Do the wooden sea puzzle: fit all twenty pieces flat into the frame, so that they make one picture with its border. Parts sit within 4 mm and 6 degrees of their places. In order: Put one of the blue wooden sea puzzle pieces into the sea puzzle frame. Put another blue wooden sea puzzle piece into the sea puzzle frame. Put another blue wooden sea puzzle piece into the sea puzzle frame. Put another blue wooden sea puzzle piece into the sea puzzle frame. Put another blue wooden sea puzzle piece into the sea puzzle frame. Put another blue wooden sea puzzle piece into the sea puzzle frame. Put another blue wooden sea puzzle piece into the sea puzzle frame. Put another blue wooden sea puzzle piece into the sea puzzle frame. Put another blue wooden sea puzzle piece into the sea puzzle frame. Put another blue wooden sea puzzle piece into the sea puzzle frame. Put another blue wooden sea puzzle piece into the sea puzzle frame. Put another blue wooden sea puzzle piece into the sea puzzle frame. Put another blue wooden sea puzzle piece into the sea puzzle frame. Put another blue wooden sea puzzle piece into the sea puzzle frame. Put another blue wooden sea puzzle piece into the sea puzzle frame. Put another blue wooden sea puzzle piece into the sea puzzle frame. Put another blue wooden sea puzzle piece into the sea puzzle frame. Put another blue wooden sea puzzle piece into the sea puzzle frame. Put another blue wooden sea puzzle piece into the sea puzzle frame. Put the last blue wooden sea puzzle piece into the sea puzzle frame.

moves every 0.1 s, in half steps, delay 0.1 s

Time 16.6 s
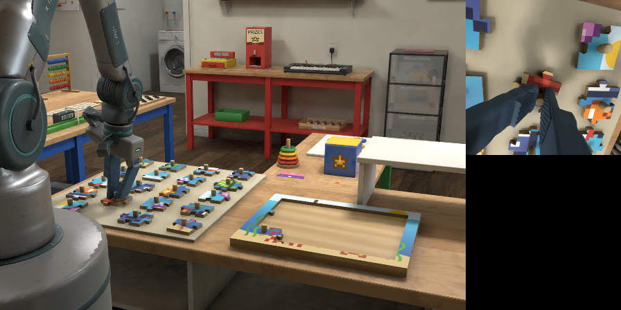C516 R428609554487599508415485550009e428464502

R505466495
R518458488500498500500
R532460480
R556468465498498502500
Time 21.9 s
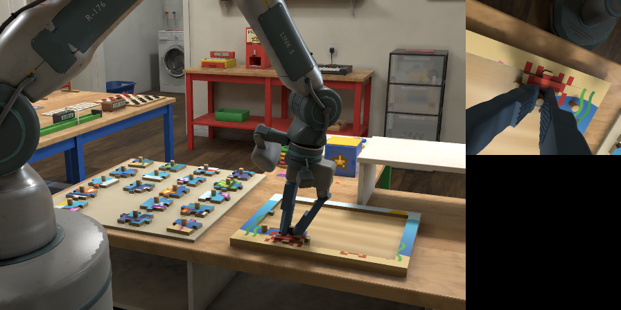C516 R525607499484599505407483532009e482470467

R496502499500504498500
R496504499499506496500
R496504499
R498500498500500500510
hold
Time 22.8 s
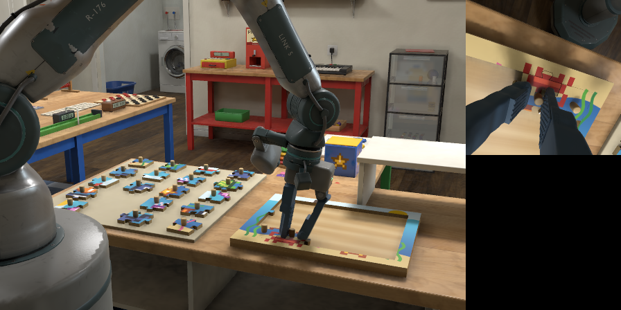C516 R525608499485599505407484534019e482470468

R492458502
R479454505
R461466509500502500500
R436480516
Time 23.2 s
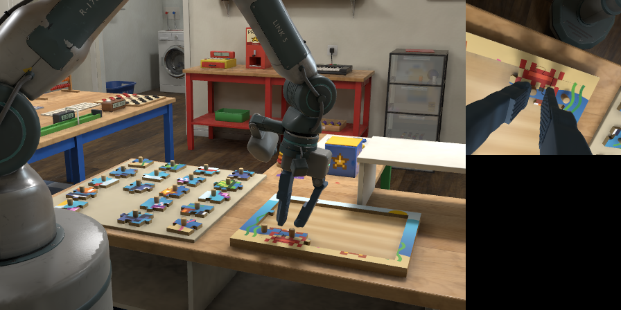C516 R522601500486599505407485534019e478466467

R411486524500504500500
R390492531500504500500
R380494533500504500500
R376498534500504500500
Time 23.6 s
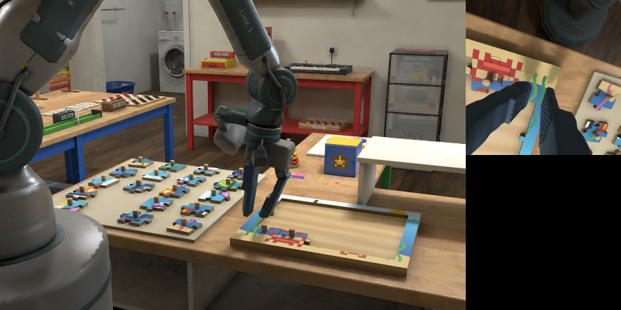C516 R507599504486599506408485537019e469459469

R378498533500504500500
R388500529
R401500526500504502500
R424506519
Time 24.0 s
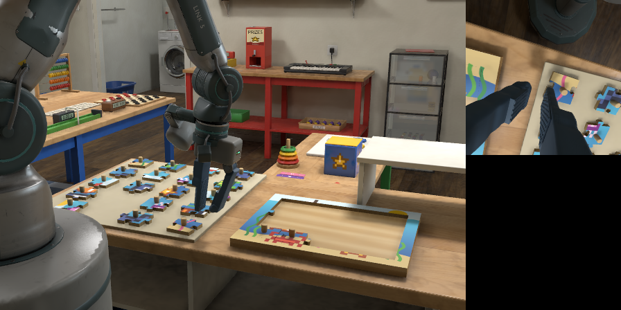C516 R480600512487599505409486539019e456454473

R446512514
R471516507
R486516503
hold
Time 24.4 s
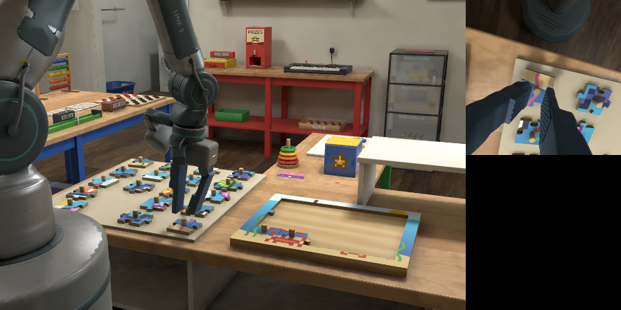C516 R471602515487599505410486540019e452454477

hold
hold
hold
R498514500
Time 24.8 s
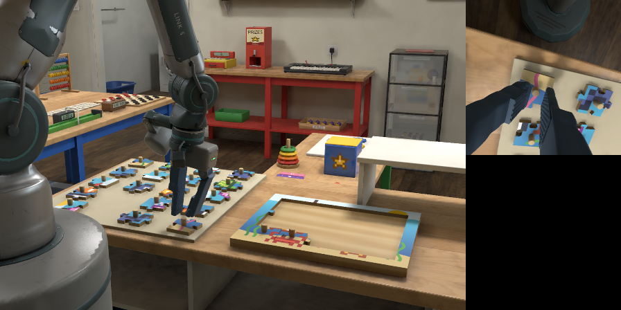C516 R470603515486599506410485540019e453455478

R500526500502502498500
R500528498
R500518498
R500510498500500500500
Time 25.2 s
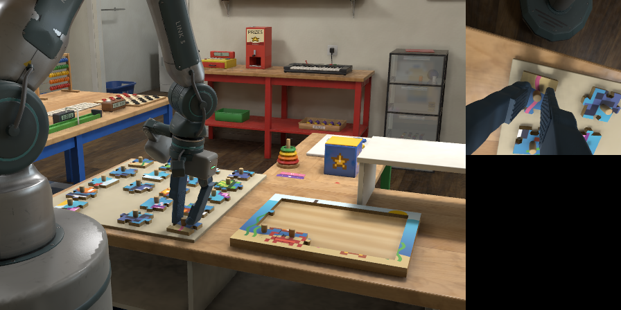C516 R471608515487599506410486541019e455457481

R500506498500500500481
R500502498
hold
hold
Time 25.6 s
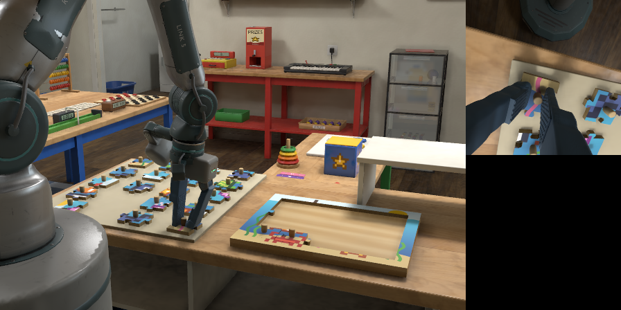C516 R471609515487599506410486541014e456458482

hold
hold
hold
R498498498
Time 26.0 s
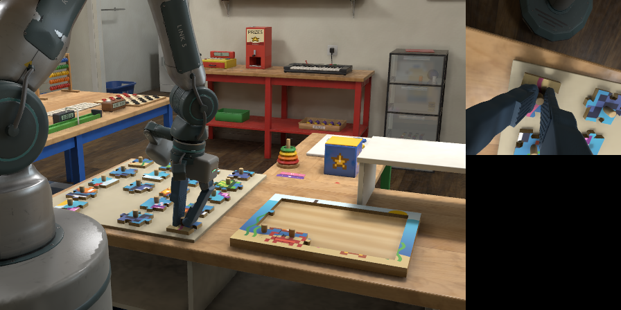C516 R471609515487599506410485541009e456458482

R498492498
R498480498
R503466497
R517458492
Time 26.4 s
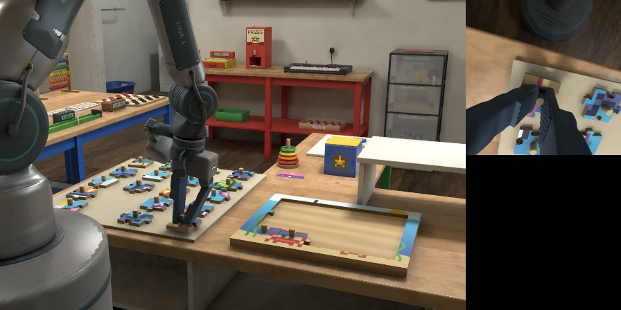C516 R471607515487599506410486541009e455457481

R534460488500498500500
R559468481
R582480473
R603490467500498502500
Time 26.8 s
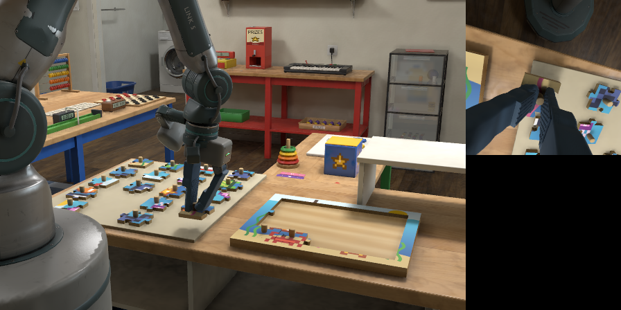C516 R480600512487599506410485540009e455454474

R617496464500496500500
R623498462500496500500
R622498460
R622498460498498498500
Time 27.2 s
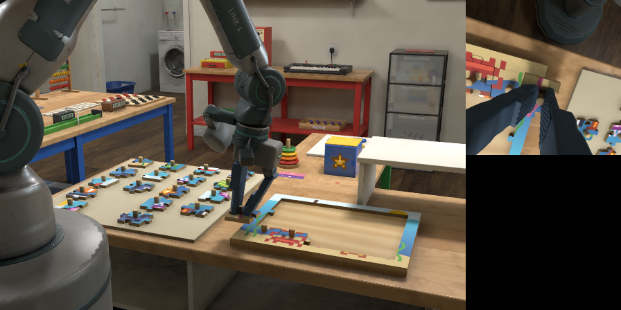C516 R501599505485599507409484538009e466458469

R620500461498496498500
R609502465
R594504471500498498500
R571512478500498498500
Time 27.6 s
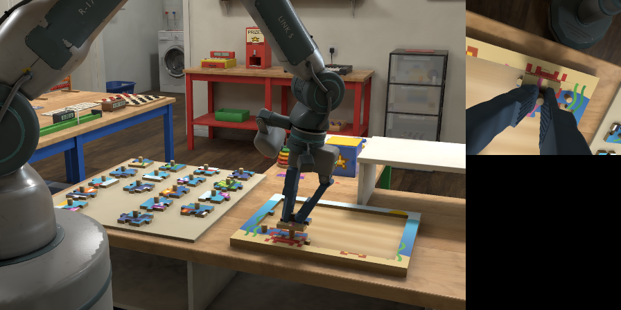C516 R528599497484599506408483536009e479465465

R550520485
R526524490
R511522495
R502512498
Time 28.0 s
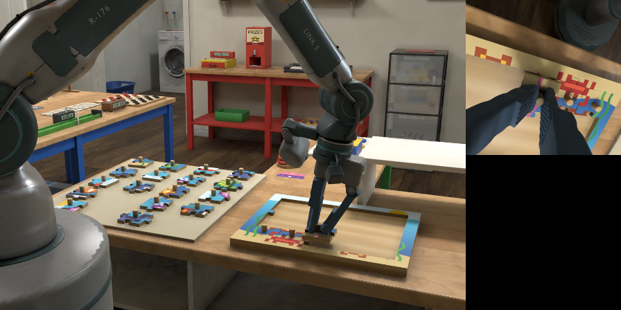C516 R537604493484599506408483536009e486472463

hold
hold
hold
R498498500
R498500500502500500500
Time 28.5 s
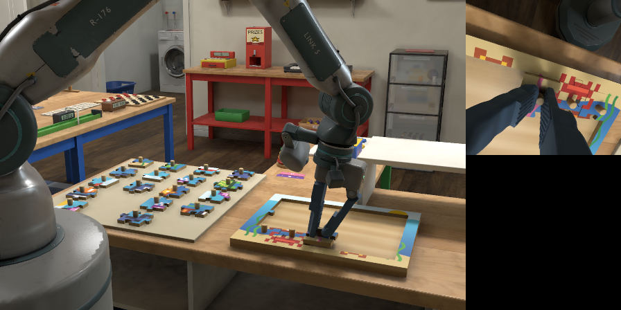C516 R538605493485599506408484536009e487473463

R496502501
R496502499
R498502500
R498502500
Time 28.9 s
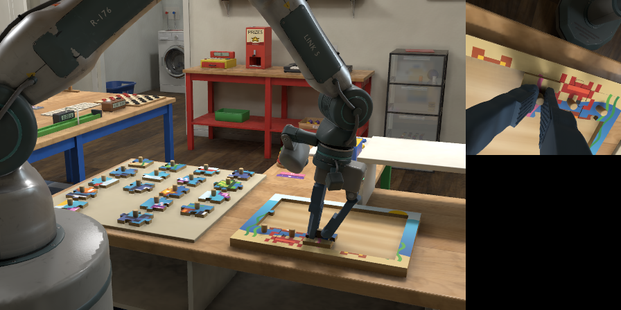C516 R537606494485599506408484536009e487473463

hold
hold
hold
R498502498
R498506498
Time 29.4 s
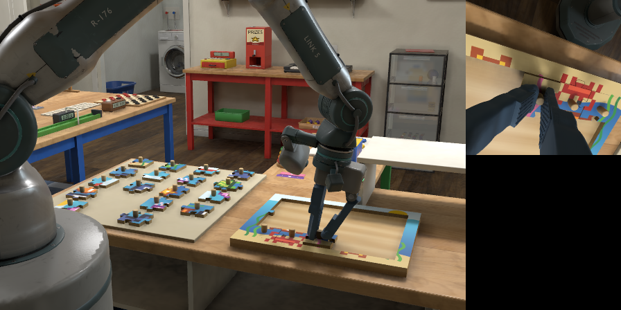C516 R537607494485599506408484536009e488473464

R498506500
R498502500500502498510
hold
R496498499500500500500
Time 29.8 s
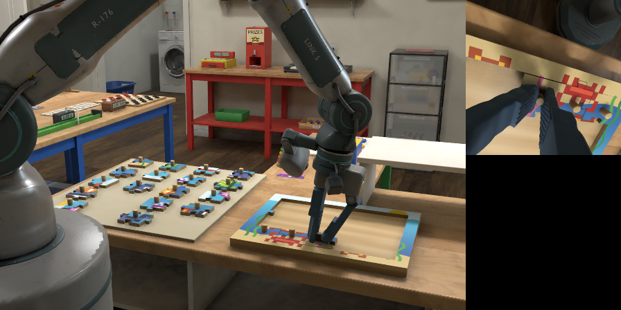C516 R538608494486599506408484536012e488474464

hold
R498496498
R498478498
R494458501500502500500
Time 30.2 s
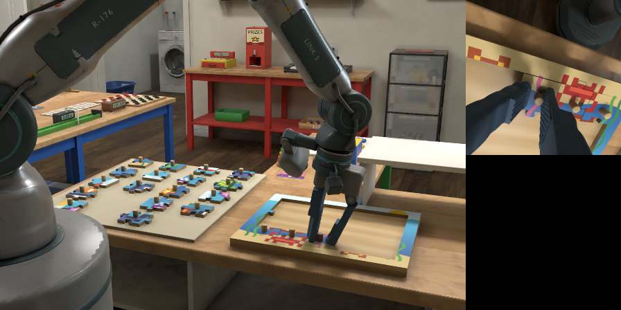C516 R537608494485599506408484536019e488474464

R484454512500508498500
R471466527500516500500
R453478547500528500500
R436486563500538500500
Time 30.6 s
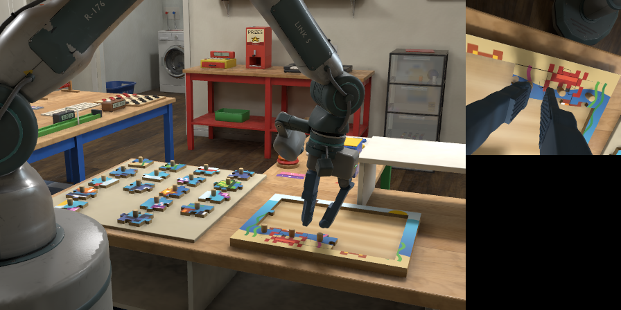C516 R534600497486599507411484543019e483469464

R421492575500546500500
R412496583500552500500
R411498588500554500500
R411498588502554500500
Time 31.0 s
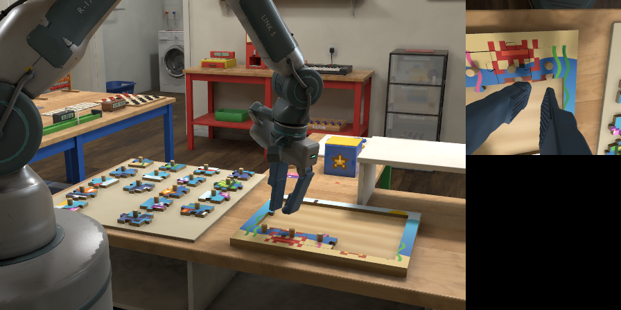C516 R518599514489599511431485571019e475464471

R411496586502554500500
R411496586502554500500
R411496588500554500500
R411498588500554500500
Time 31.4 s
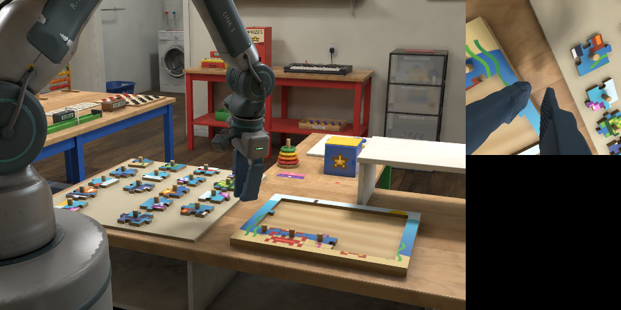C516 R500599532495599514462485591019e464461479

R411498588502554500500
R411498588502554500500
R411496586502554500500
R413498585502554500500
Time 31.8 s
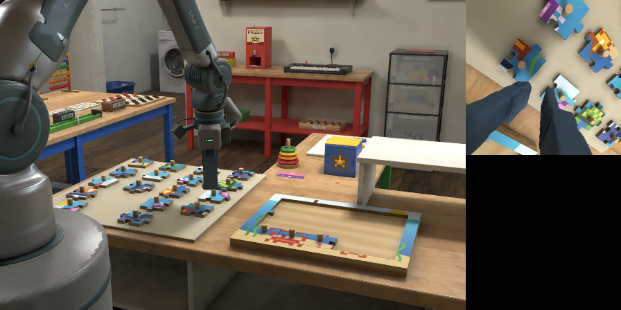C516 R482599550500599514500486599019e452461489

R419498578502550500500
R431500567502544502500
R448506551502534502500
R463512535500524502500
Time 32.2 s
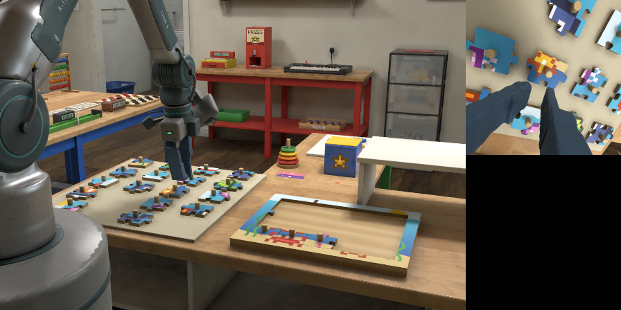C516 R467600566505599514532485594019e442464498

R480514519500512500500
R491514506500506500500
R498508500
R500502498502500502500
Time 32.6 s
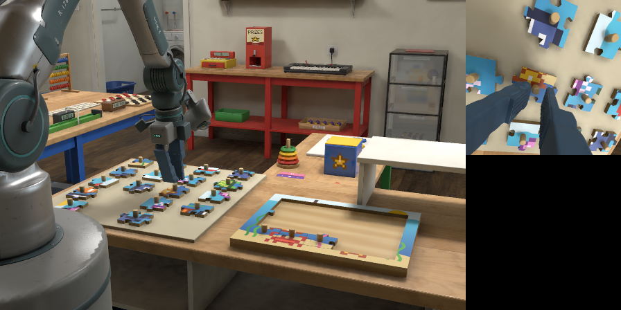C516 R463603570506599513540486590019e439467502

hold
hold
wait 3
R502498498
hold
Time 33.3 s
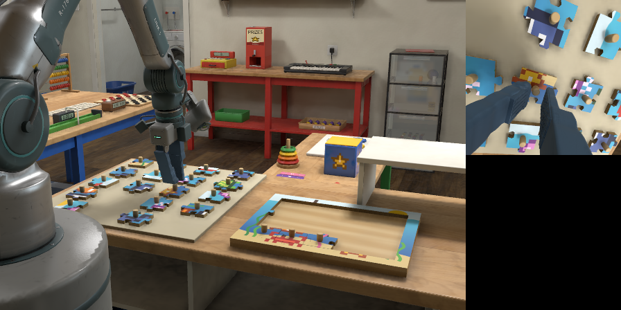C516 R463603570506599514540485590019e440467502

hold
hold
R497510497
R497522497
R497526497
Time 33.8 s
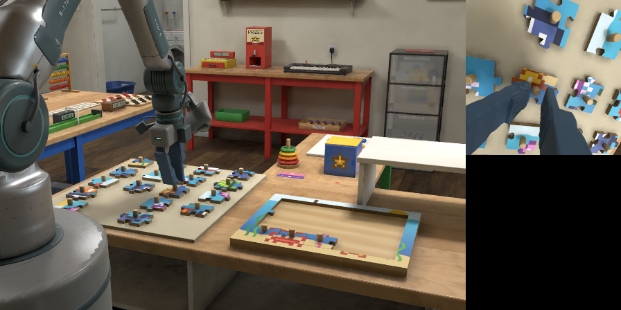C516 R463605569506599514540485590019e440468503

R497518497
R499510496
R499506496500500500481
hold
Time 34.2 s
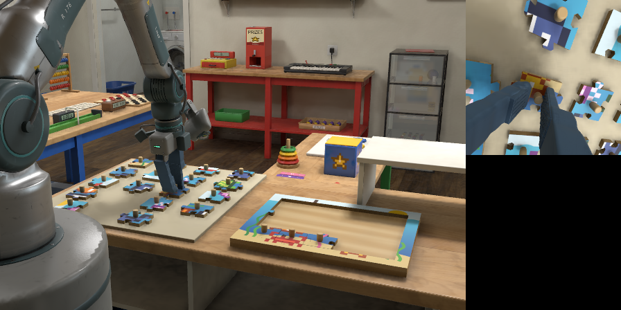C516 R463609569506599514540485590019e440470505

hold
hold
hold
hold
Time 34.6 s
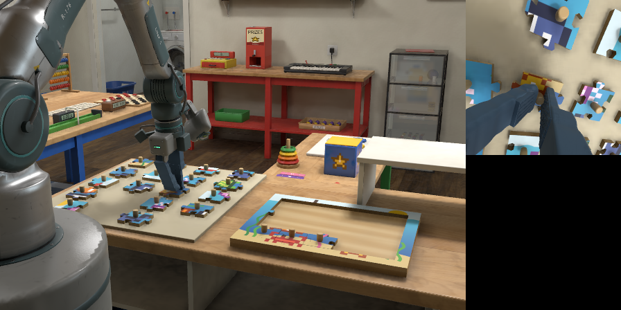C516 R463609569506599514540485590010e440470505

hold
R500496500
R500490500
R502478498
R505466493500498500500
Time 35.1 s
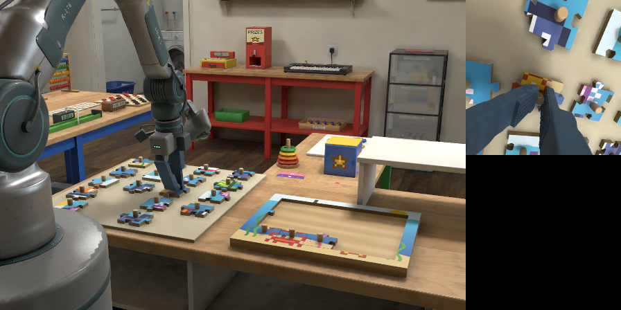C516 R463609569506599513540485590009e440470505

R513458485500492500500
R527460475500486500500
R546468457500478502500
R563478443500468502500
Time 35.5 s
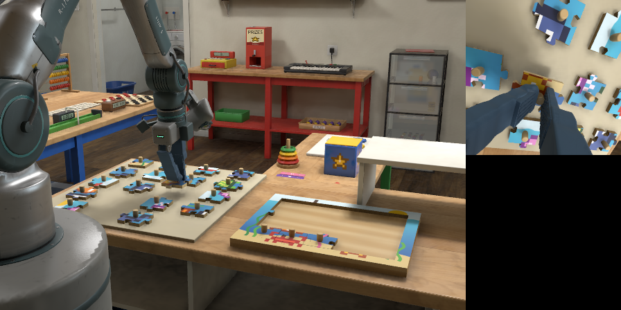C516 R465601567505599514535485592009e441465500

R580488429500460500500
R588496419500454500500
R591498414500452500500
R593496413500450498500
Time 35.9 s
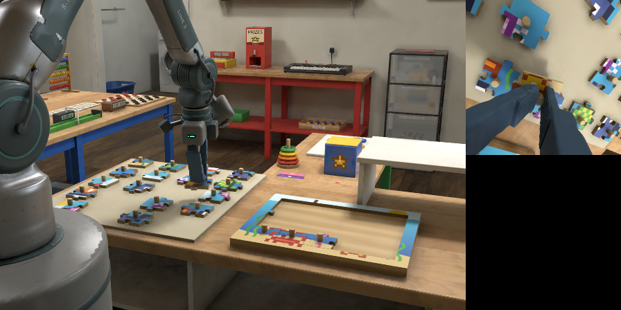C516 R478599555501599515514485598009e450462491

R593498413500450498500
R591498414498450498500
R592498416498450500500
R592498416500450500500
